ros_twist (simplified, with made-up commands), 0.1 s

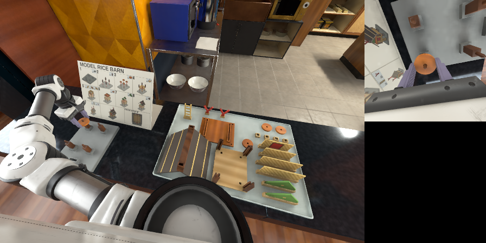R 611 565 88, 0 1 -100, -100 8 0, 48. Base. Head 8 52. Camera 244 11 648, 61 9 -79, 14 -99 0

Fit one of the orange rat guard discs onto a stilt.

twist: {linear: {x: 0.000, y: 0.000, z: 0.000}, angular: {x: 0.00, y: 0.00, z: 0.00}}
gripper: {position: 0.066}
cmd_vel: {linear: {x: 0.000, y: 0.000}, angular: {z: 0.00}}
head: {pan: 0.00, tilt: 0.00}
